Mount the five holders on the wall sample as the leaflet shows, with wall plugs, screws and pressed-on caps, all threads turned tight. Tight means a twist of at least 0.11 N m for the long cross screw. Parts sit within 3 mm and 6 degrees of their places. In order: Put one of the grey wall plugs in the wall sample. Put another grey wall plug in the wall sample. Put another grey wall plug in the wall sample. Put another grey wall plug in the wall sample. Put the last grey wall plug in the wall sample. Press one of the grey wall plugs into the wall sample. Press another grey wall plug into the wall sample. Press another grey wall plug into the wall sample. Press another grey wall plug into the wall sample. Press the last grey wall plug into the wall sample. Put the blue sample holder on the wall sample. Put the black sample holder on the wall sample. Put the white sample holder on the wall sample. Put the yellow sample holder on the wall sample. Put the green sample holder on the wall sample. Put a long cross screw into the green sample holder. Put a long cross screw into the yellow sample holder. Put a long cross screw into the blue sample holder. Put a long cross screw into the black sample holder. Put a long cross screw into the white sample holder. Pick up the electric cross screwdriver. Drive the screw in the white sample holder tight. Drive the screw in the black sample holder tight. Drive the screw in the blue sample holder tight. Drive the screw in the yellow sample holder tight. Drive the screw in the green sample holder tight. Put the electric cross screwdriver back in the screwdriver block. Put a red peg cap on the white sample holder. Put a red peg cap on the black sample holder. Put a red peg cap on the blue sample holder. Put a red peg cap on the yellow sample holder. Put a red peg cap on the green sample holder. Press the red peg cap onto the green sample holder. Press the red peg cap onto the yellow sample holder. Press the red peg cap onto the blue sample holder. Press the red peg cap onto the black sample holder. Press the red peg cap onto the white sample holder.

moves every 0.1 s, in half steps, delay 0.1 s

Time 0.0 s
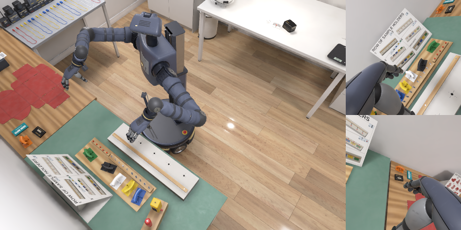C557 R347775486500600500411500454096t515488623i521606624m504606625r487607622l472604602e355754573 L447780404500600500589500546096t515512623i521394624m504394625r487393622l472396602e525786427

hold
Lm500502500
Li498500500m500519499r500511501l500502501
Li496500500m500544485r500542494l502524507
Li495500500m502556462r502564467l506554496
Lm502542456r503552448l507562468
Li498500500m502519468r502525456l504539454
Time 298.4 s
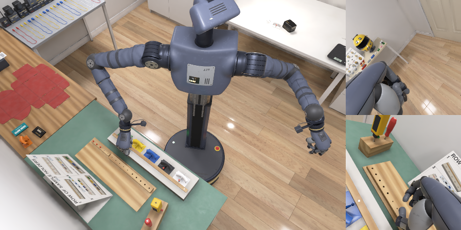C557 R423817398502600498468499405004t517533607i518561608m506543574r490540566l478539559e394722477 L656773368500600500448500585000t521456580i518453624m506456574r490460566l478462560e646743468

R419516536502566502500
R419518536502566502500
R419524536502566502500
R415528538502566502500
R413534538502566500500
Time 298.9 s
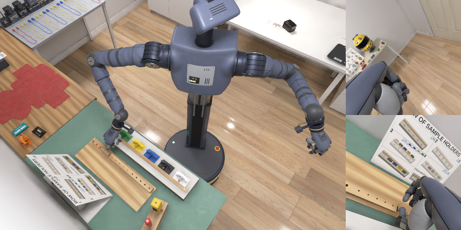C557 R399822408500600498415499447004t517533607i518561608m506543574r490540566l478539559e395724480 L656773368500600500448500585000t521456580i518453624m506456574r490460566l478462560e646743468

R411542540502566500500
R411556538502564502500
R413570538502562502500e530570495
R427580532502550500500e532572485
R449584521502530500500
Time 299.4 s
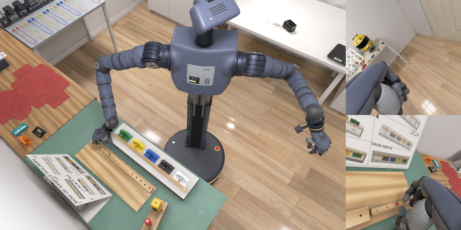C557 R377836417500600499400500498004t517533607i518561608m506543574r490540566l478539559e402739480 L656773368500600500448500585000t521456580i518453624m506456574r490460566l478462560e646743468

R474566511502514500500
R494530506
hold
hold
R500500500
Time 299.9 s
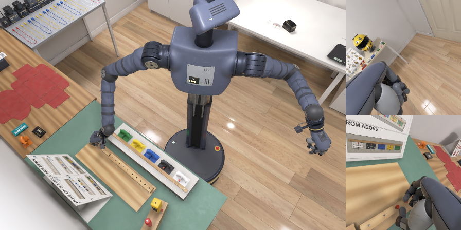C557 R372847420500600500400500508004t517533607i518561608m506543574r490540566l478539559e406746478 L656773368500600500448500585000t521456580i518453624m506456574r490460566l478462560e646743468

R498510500
R498524500
R500530500
R500526500
R500520500
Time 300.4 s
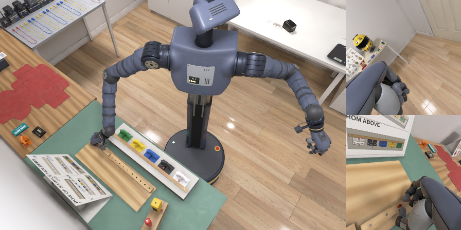C557 R372852420500600500400500508004t517533607i518561608m506543574r490540566l478539559e409750476 L655773368500600500448500585000t521456580i518453624m506456574r490460566l478462560e646743468

R500514500
R500508502
hold
hold
hold
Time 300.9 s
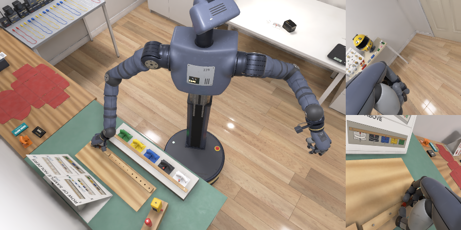C557 R372855420500600500400500508004t517533607i518561608m506543574r490540566l478539559e410752475 L656773368500600500448500585000t521456580i518453624m506456574r490460566l478462560e646743468

Rt500505500i501495500
hold
Ri501495500
Rt500498499i500499499
Rt500500498i500498498m500500498r500500498l501500499
Rm500500497r500500497l501501498
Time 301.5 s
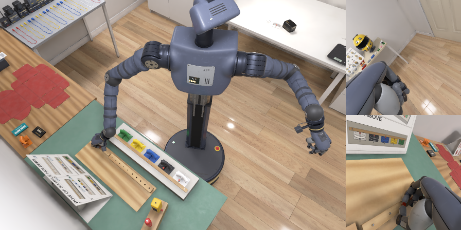C557 R372855420500600500400500508000t517535606i519557607m506543573r490540565l479539559e410752476 L656773368500600500448500585000t521456580i518453624m506456574r490460566l478462560e646743468

R500498500m500500497l501500497
R500494500i500499500m500500497r500500497
R500488500t501502500m500500497l500500498
R500484500r500501498
R500478500i500498500m500500498l500501499
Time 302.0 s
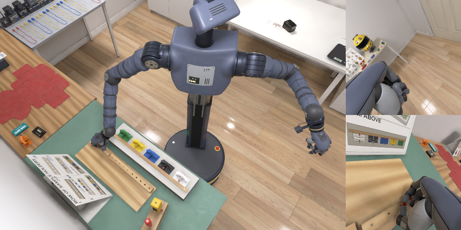C557 R372852420500600500400500508000t518536606i518557608m507543569r490541562l479539556e409750476 L656773368500600500448500585000t521456580i518453624m506456574r490460566l478462560e646743468

R500470498
R500474498
R500488500t500502499
R500498500i501497499
hold
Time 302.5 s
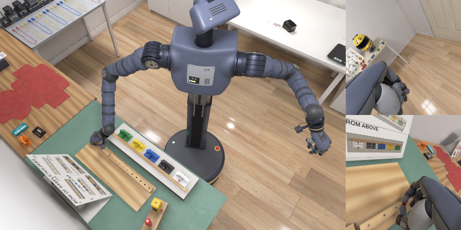C557 R372848420500600500400500508000t518536606i519556608m507544568r490541561l479540555e407747478 L656773368500600500448500585000t521456580i518453624m506456574r490460566l478462560e646743468

hold
hold
R506460492500482500500
R516420480502464496500e452416513
R533408467506450492500
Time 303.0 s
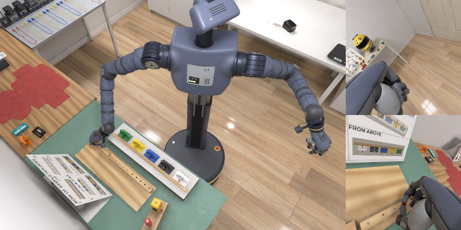C557 R374837417501600502401501490000t518535606i519556608m507543568r490541561l479540555e401738480 L655773368500600500448500585000t521456580i518453624m506456574r490460566l478462560e646743468

R549418457510440490500
R561434454512436490500
R567448456514436488500
R571462460512438486500
R573474466510438484500
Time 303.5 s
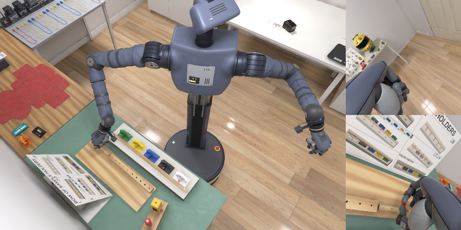C557 R392822406506599516424515437000t518535606i519556608m507543568r490541561l479540555e393721476 L656773368500600500448500585000t521456580i518453624m506456574r490460566l478462560e646743468

R575482470510436484500
R575488472508436486500
R575490472504436486500
R575492474502436486500
R575492476502436488500
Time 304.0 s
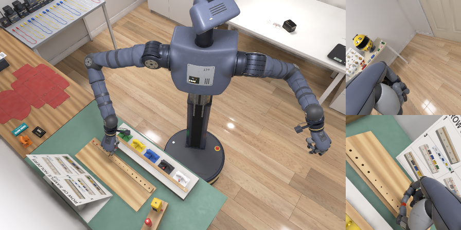C557 R411819399506597525471526408000t518535606i519556608m507543568r490541561l479540555e393720473 L656773368500600500448500585000t521456580i518453624m506456574r490460566l478462560e646743468

R575494476500436490500
R577496478498436490500
R580502482496436492500
R582512486494436494500
R584526490494436496500
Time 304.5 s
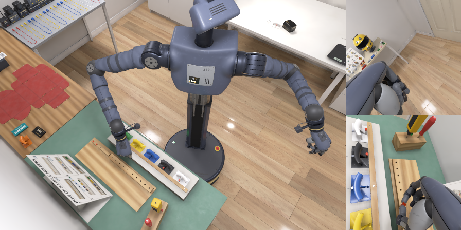C557 R435820394496597524537524410000t518535606i519556608m507543568r490541561l479540555e395729468 L656773368500600500448500585000t521456580i518453624m506456574r490460566l478462560e646743468

R582546498494438500500
R578562504494438500500
R564574508496446500500
R546576509496458502500
R524548507498476502500
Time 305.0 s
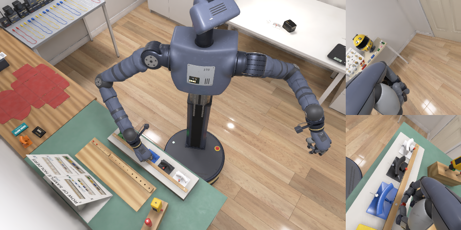C557 R451836395486598516573521435000t518535606i519556608m507543568r490541561l479540555e403745460 L656773368500600500448500585000t521456580i518453624m506456574r490460566l478462560e646743468

R506514502
hold
hold
hold
hold
R502510498500500502500
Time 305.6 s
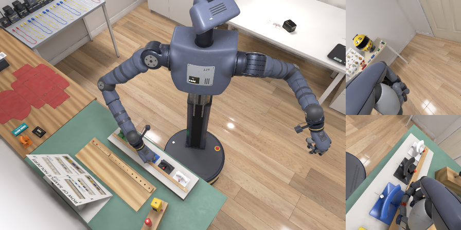C557 R452838395485598516575521438000t518535606i519556608m507543568r490541561l479540555e404746459 L656773368500600500448500585000t521456580i518453624m506456574r490460566l478462560e646743468

R504516498
R504514498500500502500
R500508498
hold
R500500500
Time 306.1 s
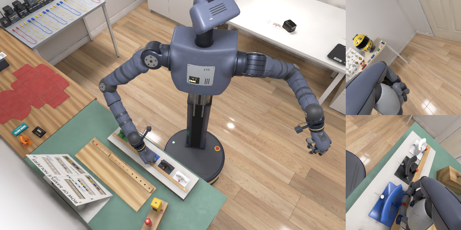C557 R453841394484597515575522438000t518535606i519556608m507543568r490541561l479540555e406749459 L656773368500600500448500585000t521456580i518453624m506456574r490460566l478462560e646743468

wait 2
R500502500
R500504500502500498500
hold
R500502500500500500500
R500502502
R498502502
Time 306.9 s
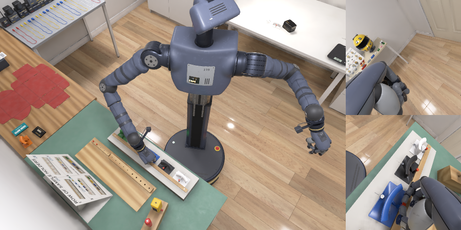C557 R453842394484597516575522438000t518535606i519556608m507543568r490541561l479540555e406749458 L656773368500600500448500585000t521456580i518453624m506456574r490460566l478462560e646743468

hold
R498500502
R498500502
R498502502
hold
